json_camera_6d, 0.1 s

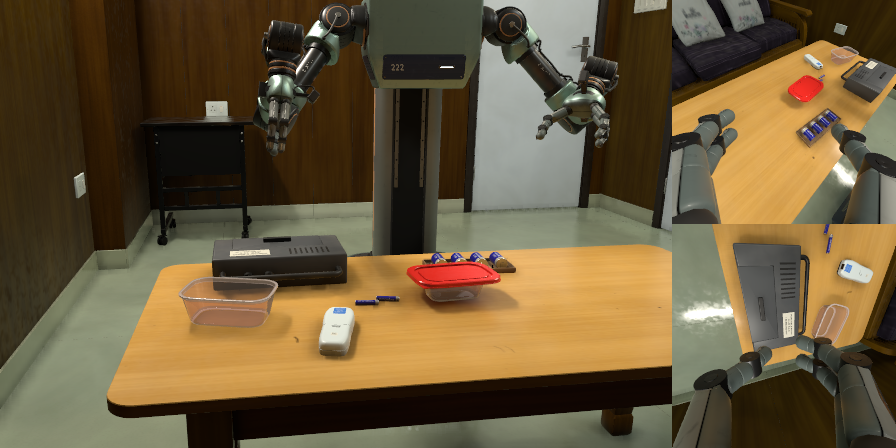R -128 -162 1260, -9 99 -10, 17 -8 -98, 26, tips 0 -22 145, 12 21 147, -12 21 146. L 508 -192 1306, -49 71 -52, -81 -14 57, 106, tips 0 62 145, 12 -61 147, -12 -61 147. Base. Camera 420, 0 -97 -24
{"right": {"position": [-0.128, -0.162, 1.260], "rotation": [0.982, 0.101, 0.158, 0.167, -0.083, -0.982], "gripper": 0.026, "thumb": [0.000, -0.022, 0.145], "index": [0.012, 0.021, 0.147], "middle": [-0.012, 0.021, 0.146]}, "left": {"position": [0.508, -0.192, 1.306], "rotation": [-0.336, -0.695, -0.636, -0.807, -0.136, 0.575], "gripper": 0.106, "thumb": [0.000, 0.062, 0.145], "index": [0.012, -0.061, 0.147], "middle": [-0.012, -0.061, 0.147]}, "base": [0.000, 0.000, 0.000]}

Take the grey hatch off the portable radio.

{"right": {"position": [-0.127, -0.157, 1.256], "rotation": [0.982, 0.101, 0.159, 0.167, -0.075, -0.983], "gripper": 0.026, "thumb": [0.000, -0.022, 0.145], "index": [0.012, 0.021, 0.146], "middle": [-0.012, 0.021, 0.146]}, "left": {"position": [0.509, -0.186, 1.302], "rotation": [-0.334, -0.692, -0.640, -0.807, -0.141, 0.574], "gripper": 0.106, "thumb": [0.000, 0.062, 0.145], "index": [0.012, -0.061, 0.146], "middle": [-0.012, -0.061, 0.147]}, "base": [0.001, 0.000, 0.001]}
